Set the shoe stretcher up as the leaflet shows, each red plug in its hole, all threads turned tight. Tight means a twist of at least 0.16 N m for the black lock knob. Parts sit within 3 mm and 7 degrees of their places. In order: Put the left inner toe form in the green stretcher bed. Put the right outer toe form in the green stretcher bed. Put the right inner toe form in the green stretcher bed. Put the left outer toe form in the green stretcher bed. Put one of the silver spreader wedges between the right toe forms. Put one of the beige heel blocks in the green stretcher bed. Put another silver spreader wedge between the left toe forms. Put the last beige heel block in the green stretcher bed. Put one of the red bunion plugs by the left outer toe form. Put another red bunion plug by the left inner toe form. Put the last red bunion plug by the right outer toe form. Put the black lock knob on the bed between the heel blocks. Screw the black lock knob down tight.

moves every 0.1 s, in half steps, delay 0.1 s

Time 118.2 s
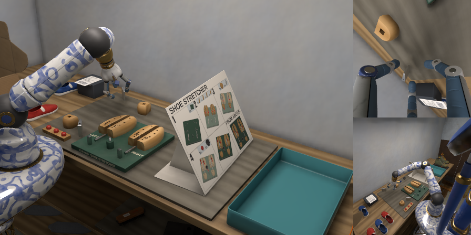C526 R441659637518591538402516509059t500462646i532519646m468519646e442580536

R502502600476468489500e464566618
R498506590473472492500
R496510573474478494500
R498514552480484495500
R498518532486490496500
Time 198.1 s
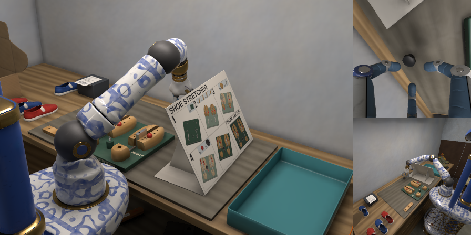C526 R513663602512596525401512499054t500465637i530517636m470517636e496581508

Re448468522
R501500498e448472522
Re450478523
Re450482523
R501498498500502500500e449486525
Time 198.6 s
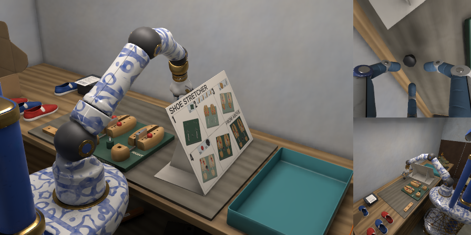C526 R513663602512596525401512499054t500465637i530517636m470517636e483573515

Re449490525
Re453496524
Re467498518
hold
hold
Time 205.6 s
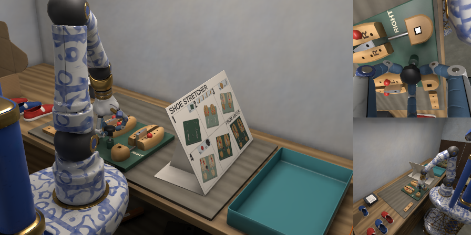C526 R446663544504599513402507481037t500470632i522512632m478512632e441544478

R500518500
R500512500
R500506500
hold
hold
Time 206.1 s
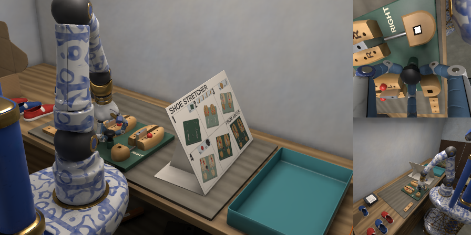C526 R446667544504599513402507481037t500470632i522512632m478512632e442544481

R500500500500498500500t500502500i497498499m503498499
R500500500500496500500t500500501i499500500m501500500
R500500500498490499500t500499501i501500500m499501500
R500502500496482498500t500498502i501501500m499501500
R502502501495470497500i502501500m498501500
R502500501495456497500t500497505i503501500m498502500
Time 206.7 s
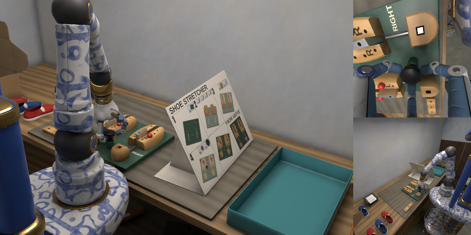C526 R446667544504599512404507473040t500469633i523513632m477513632e442544482

R502498501493440497500t500500502i503501500m498501500
R502500501491428496500t500501500
R502500501491420496500t500501497i504502502m496502502
R501500503490418498500t500499498i503502502m496503502
R500500500489422499500i503502502
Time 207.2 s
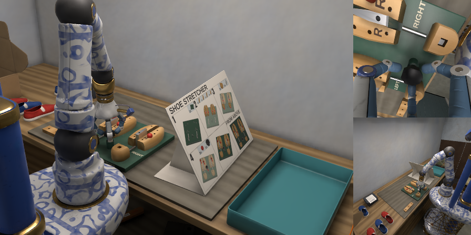C526 R446667544502600506435506425045t500468635i527515633m474514633e443545484

R502500501491430500500
R502500501496446500500m499501501
R502498501497464501500
R500498500497482501500
hold
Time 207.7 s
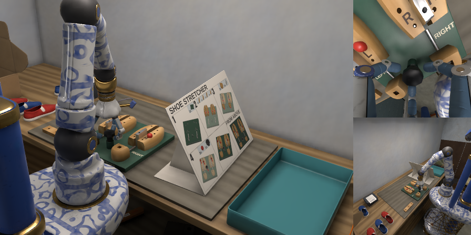C526 R447667544501600501485501401051t500467634i529516634m471517635e445546487

R500500500500500500500
hold
Rt500503498i497499498m503498497
Rt500505498i495498498m504497497
Rm504497498
Rm504498500
Ri496497500m504498500
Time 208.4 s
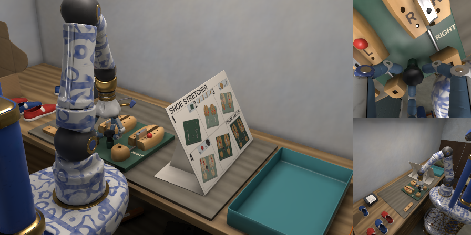C526 R447667544501600500488500401044t500471633i526515633m474515632e445546487

Ri500499500m504498500
Rt500496501m502499500
Rt500504499i497499498m503499498
Rt500507498i493497497m506497497
Rt500510497i490495495m509495495
Rt500507497m509495495
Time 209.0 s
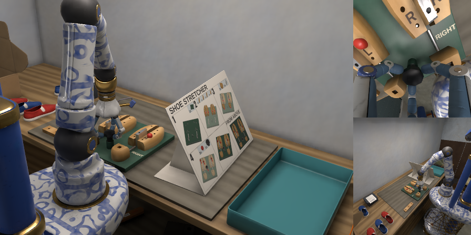C526 R447667544501600500488500401038t500474632i524514632m477513632e445546487

Ri491494495
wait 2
R500500500500514500500
R500500500500530500500
R500498500500550500500
R500498500500568500500
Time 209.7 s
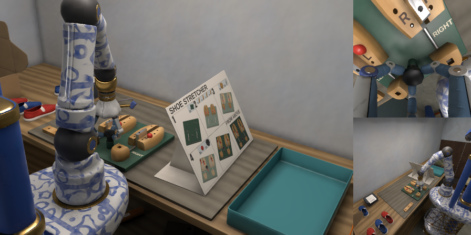C526 R447667544501600500473500404037t500475632i524513632m478513632e445546488

R500500500500586500500
R500500500500598500500
R500500500500606500500i490496496
R498498499500608500500
R498498499500608500500
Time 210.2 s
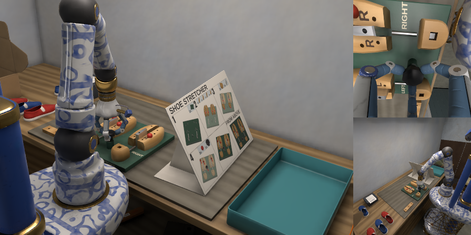C526 R447667544500600500409500459037t500475632i524513632m478513632e444546488

R498500499500608500500
R498500499500606500500
R498500499500606500500
R498500499500608500500
R497500501500608500500
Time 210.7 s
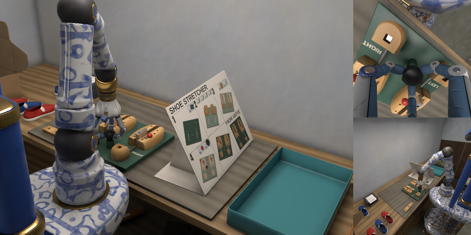C526 R447667544500600500416500555036t500474632i524513632m477512632e443546488

R499500502500606500500
R499500502500608500500
R497500501500606500500
R499498502502608501500
R499498502500606500500
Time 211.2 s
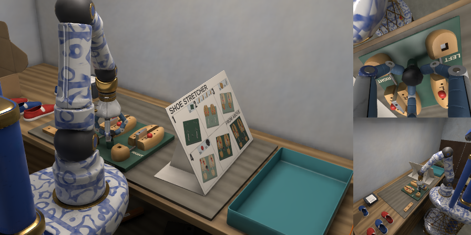C526 R447667544500600500501500600036t500474632i523513632m477512632e442546488

R499500502500608500500
R499500502501606498500
R499498502501606498500
R499500502500608500500
R499500502500608500500
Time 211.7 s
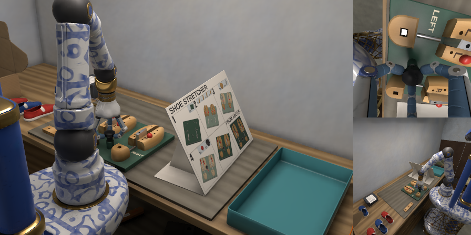C526 R447667543500600501585500553037t500474632i523513632m477512632e440546488

R501500503500608500500
R501500503500608500500
R501498503501606498500m509497496
R501498503501608498500
R501500503500608500500
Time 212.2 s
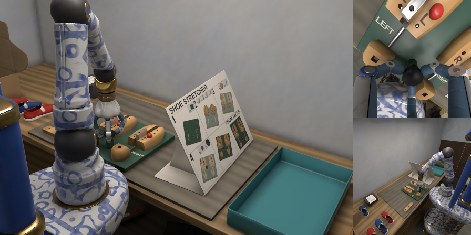C526 R446667544501600501590500457037t500475632i523514632m477513632e439546488

R502500501500608500500
R502500501500608500500
R502500501500604500500
R502500501500578500500
R500500500500554500500
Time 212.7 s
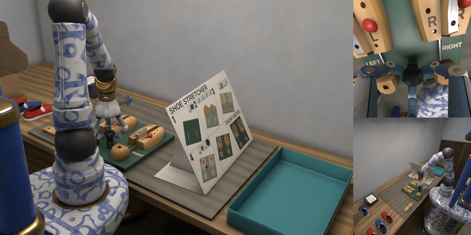C526 R446667544500600500516500401037t500475632i523514632m477513632e437546488

R500500500500542500500e485502499
R501500498500538500500e463504504
R501500498500534500500e448506507
R502498501501528498500e448508507
R502498501501516498500
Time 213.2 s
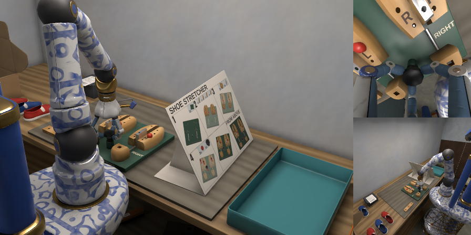C526 R446667544500600500479500402037t500475632i523514632m477513632e430547489

R500498500500506500500
Rt500505498i492497495m508497496
Rt500504498i493497496m506498497
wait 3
R503498499
hold
hold
R501496498500498500500t500503499i495498498m505498498
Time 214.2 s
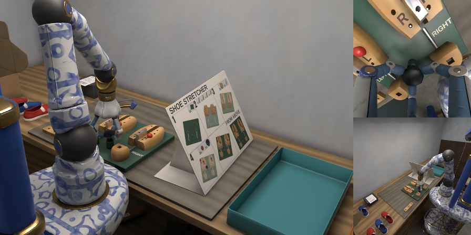C526 R447667544500600500474500403037t500475632i524514632m477514632e427547490

R500496500500494500500t500501500i498499500m502499500e492502498
R500498500500484500500t500499500i501500500m499500500e489502499
R500498500500470500500t500499500i501500500m499501500
R501498498500452500500t500498499i502501499m499502499
R501500498500432500500t500497499i502501499m498502499
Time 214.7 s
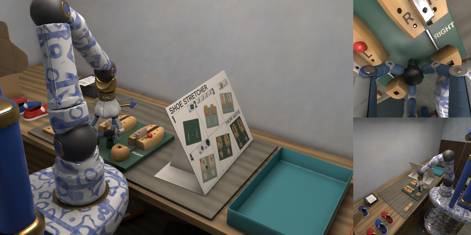C526 R446667544500600500486500401040t500473633i525515633m475514633e426548489

R500500500500414500500
R500500500500400500500i501500500
R500500500500394500500t500498500
R500500500500392500500t500499501
R500500500500392500500t500499501
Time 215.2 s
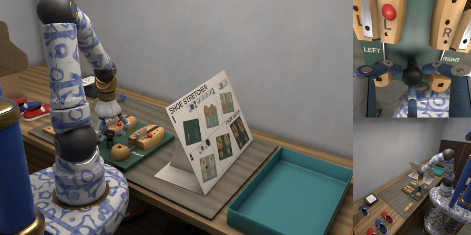C526 R447667544500600500563500422045t500470632i527516632m474516632e431547489

R500500500500394500500
R500498500500394500500
R500498500500394500500
R500500500500394500500
R500500500500394500500
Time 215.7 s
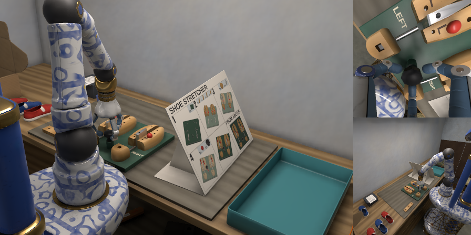C526 R447667544500600501599499511046t500469633i527516632m473516632e434546488

R500500500500394500500
R501500498498392499500
R500500500498394499500
R500500500500394500500
R500500500499394502500
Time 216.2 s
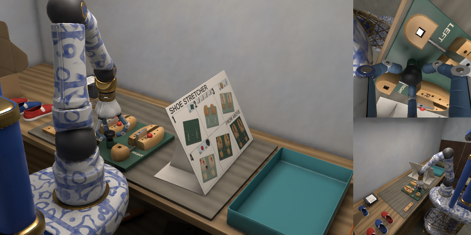C526 R447667544500600501545499590046t500469633i527516632m473516632e437546488

R500498500500394500500
R500498500500394500500
R500500500500392500500
R502500501500392500500
R500500500500392500500e499500502
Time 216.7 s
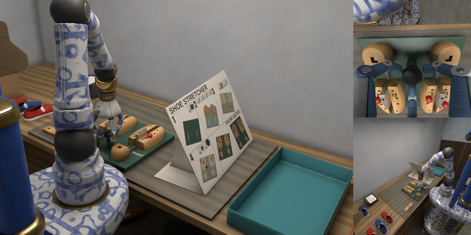C526 R447667544500600501449499586046t500469633i527516632m473516632e439546488

R500500500500394500500
R500500500498394499500
R500500500500394500500
R500500500500392500500
R501500498500394500500
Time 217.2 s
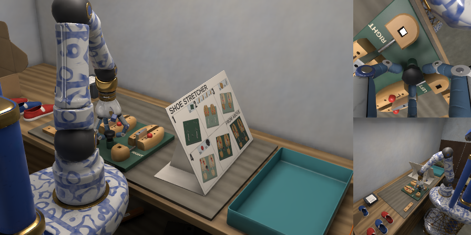C526 R447667544500600500400500503046t500469633i527516632m473516632e440546488

R500500500500394500500
R500498500500394500500
R500498500500394500500
R501500498500408500500
R501500498500422500500
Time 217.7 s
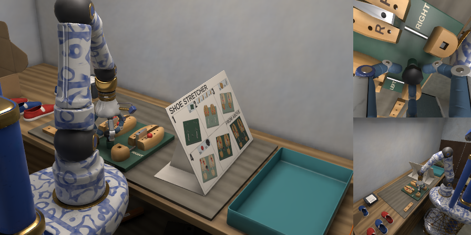C526 R447667544500600500443500418046t500469633i527516632m473516632e441546488

R500500500500444500500
R500500500500462500500e526500497
R500500500502480501500
R502498501502492501500
hold
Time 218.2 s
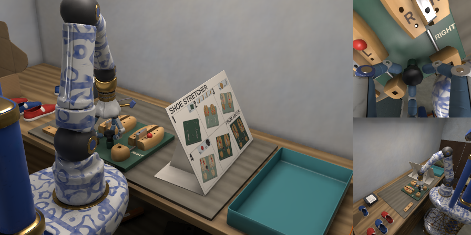C526 R447667544501600500487500401046t500469633i527516632m473516632e445546487

hold
hold
hold
Rt500503500i497498500m503498500
Ri496498500
Rt500503500i496498500m503497500
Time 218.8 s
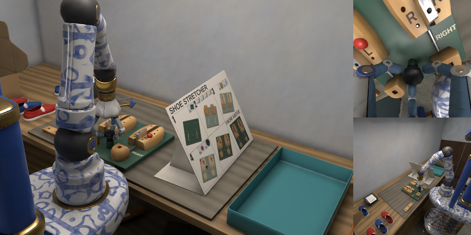C526 R447667544501600500488500401043t500471633i526515632m475515632e445546487

Rt500505500i501500500m504497500
Rt500505500i501500500m499500500
R500500500t500499500i499499500m501500500
Rt500501499i494497498m504498498
Rt500503497i491495496m507496496
hold
Rt500504498i493496497
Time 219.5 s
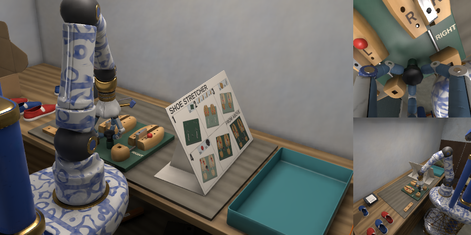C526 R447667544501600500488500401038t500474632i524514632m477513632e445546487

hold
Rm506497498
Rt500504498
R500498500500506500500m506496497
R500498500500518500500i493496496m507496497
R500500500500534500500i492496496
R500500500500554500500t500505498
R500498500500574500500
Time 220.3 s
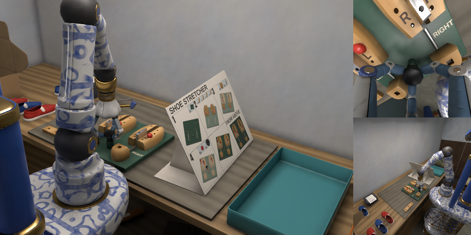C526 R447667544501600500475500403037t500474632i524513632m477513632e445546487

R500500500500592500500i491496496m507495496
R500500500500604500500t500506497m508495496
R500498500500606500500
R500500500500606500500
R500500500500608500500
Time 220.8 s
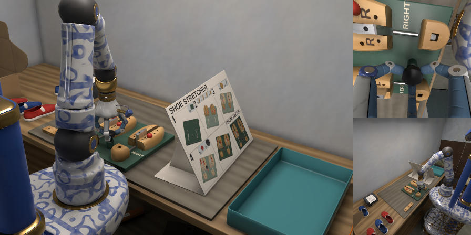C526 R447667544500600500411500455037t500474632i524513632m478513632e444546487

R500498500499608502500
R500498500499608502500
R500500500500608500500
R500500500500608500500
R500498500500606500500
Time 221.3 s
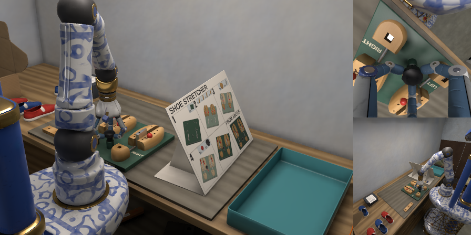C526 R447667544500600500414500552037t500474632i524513632m478513632e443546488

R499500502500606500500
R499500502500606500500
R499498502500608500500
R499498502500608500500
R500500500500608500500
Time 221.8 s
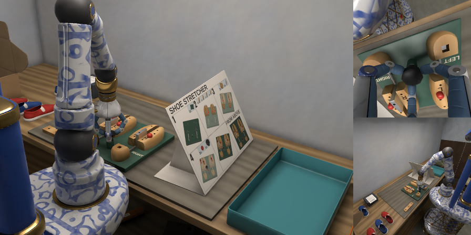C526 R447667544500600501497499600037t500474632i523513632m477513632e441546488

R499500502500608500500
R499498502500608500500
R499498502500608500500
R499500502500606500500
R499500502500606500500
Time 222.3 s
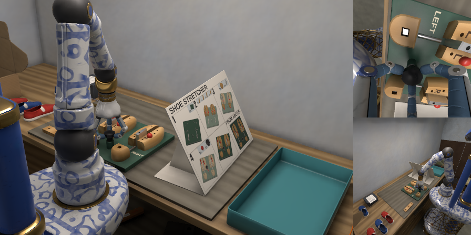C526 R447667544500600501583500556037t500474632i523513632m477513632e440546488

R499498502500608500500
R500498500501608498500
R500500500501608498500
R499500502500608500500
R501498503500610500500
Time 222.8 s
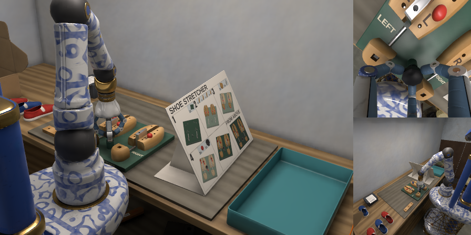C526 R447667544501600501592500461037t500474632i523514632m477513632e439546488

R502498501500606500500
R500500500500606500500
R500500500500596500500
R500498500501570498500
R500500500501548498500
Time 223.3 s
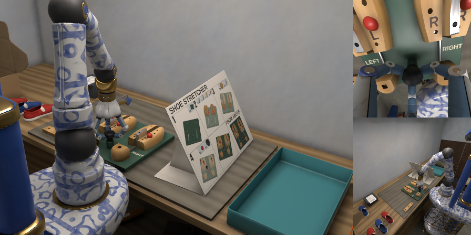C526 R447667544500600500519500402037t500474632i523514632m477513632e437546488

R500500500500540500500e480502504
R502500501500538500500e457506506
R500500500500534500500e446508508
R502498501500526500500e454508505
hold
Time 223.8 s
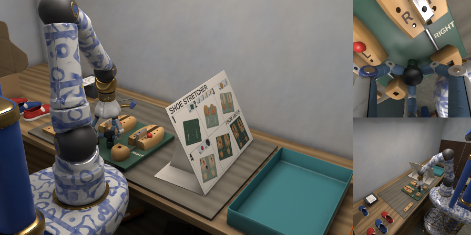C526 R446668544500600500480500402037t500474632i523513632m477513632e429547489

R502498501501504498500
hold
hold
R502498501500496500500t500503499i495497498m505497498
R500498500500492500500t500501500i499500500m501500500e492500503
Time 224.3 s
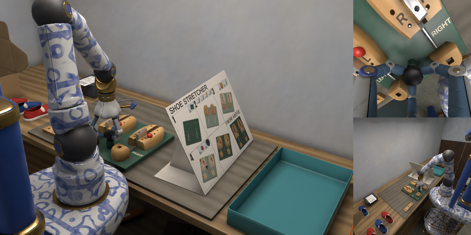C526 R447668544501600500474500404037t500474632i523514632m477513632e427548489

R500498500500484500500t500499500i501500500m499500500e488502501
R500500500500470500500t500498500i502500500m499501500
R500500500500450500500t500498499i502500499m499501499
R500500500500432500500t500497499i502501499m498502499
R500500500500414500500
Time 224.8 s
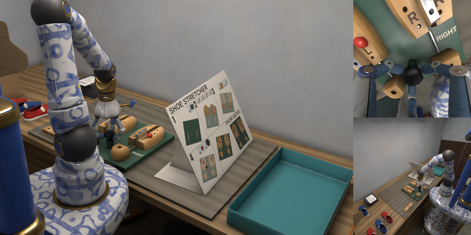C526 R447667544501600500498500400041t500472632i525515633m475514633e426547489

R500500500500400500500t500498500i501501500m499501500
R500500500500394500500
R500498500500394500500t500499501
R501498498498392499500
R501500498498392499500
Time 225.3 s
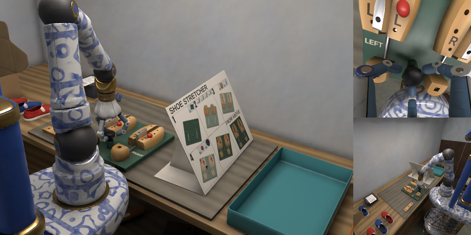C526 R446667544501600501577500436045t500469632i526516632m474516632e431547488

R500500500500394500500
R500500500499394502500
R502500501499394502500
R502500501500394500500
R500500500500392500500
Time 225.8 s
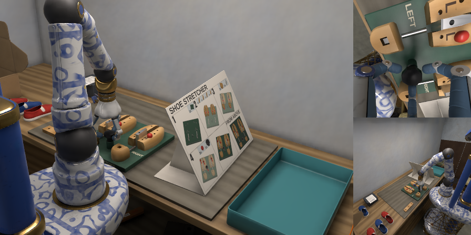C526 R447667544500600501595500530046t500469633i526516632m474516632e435546488

R500500500500394500500
R500500500500392500500
R500498500500394500500
R500498500500394500500
R500500500500394500500
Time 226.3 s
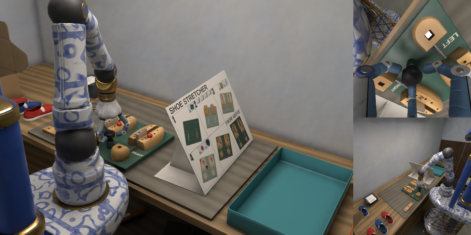C526 R447667544500600501525499597046t500469633i526516632m474516632e437546488

R500500500498392499500
R500500500498394499500
R500500500500394500500
R500500500500394500500
R500500500500394500500e499500502
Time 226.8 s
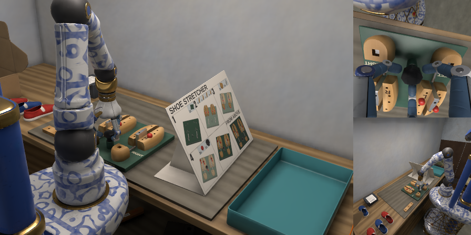C526 R447667544500600500432500574046t500469633i526516632m474516632e439546488

R500500500500392500500
R500498500500394500500
R501498498500394500500
R500500500500392500500
R500500500500392500500
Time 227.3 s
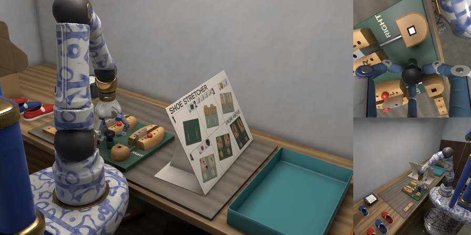C526 R447667544500600500401500484046t500469633i526516632m474516632e440546488

R500500500500394500500
R500500500500396500500
R500500500500406500500
R500500500500422500500
R501500498500444500500
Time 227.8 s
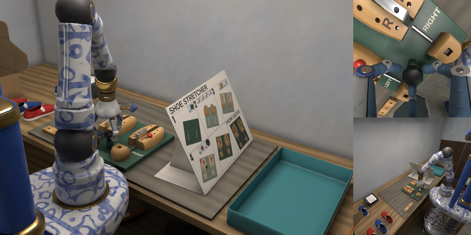C526 R447667544500600500458500409046t500469633i526516632m474516632e442546488

R501500498500462500500e524500496
R500498500500480500500
hold
hold
R500500500500500500500
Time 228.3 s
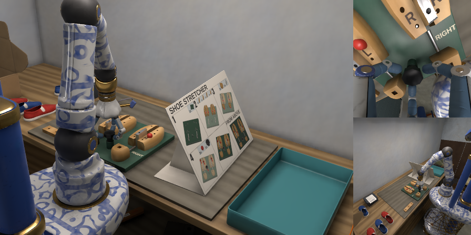C526 R447667544501600500488500401046t500469633i526516632m474516632e445546488

Ri499499500
Rt500504500i496497500m503498500
hold
Rt500503500m503498501
Rt500505500i501500500m504498501
